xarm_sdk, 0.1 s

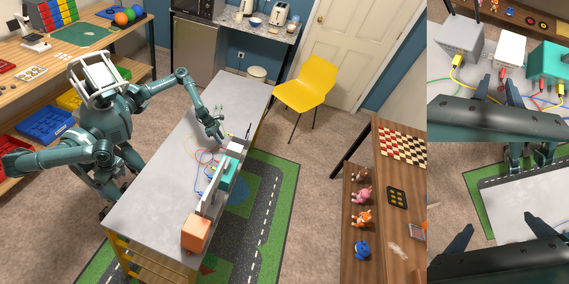R 339 -341 262, 0 0 -100, 0 100 0, 110. L 599 277 86, 64 4 -77, 7 -100 1, 34. Base. Camera 845 -765 1160, -19 67 -72, 92 38 11
right.set_servo_cartesian([339.0, -340.6, 261.5, 179.9, 0.0, 180.0])
right.set_gripper_position(850)
left.set_servo_cartesian([599.1, 277.3, 85.6, 179.3, -39.8, 4.6])
left.set_gripper_position(261)
base.move(0.0, 0.0, 0.0)

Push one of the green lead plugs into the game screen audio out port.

right.set_servo_cartesian([339.1, -340.3, 261.7, 180.0, 0.0, 180.0])
left.set_servo_cartesian([580.3, 320.9, 93.5, 179.2, -39.1, 16.8])
base.move(0.1, 0.0, 0.0)
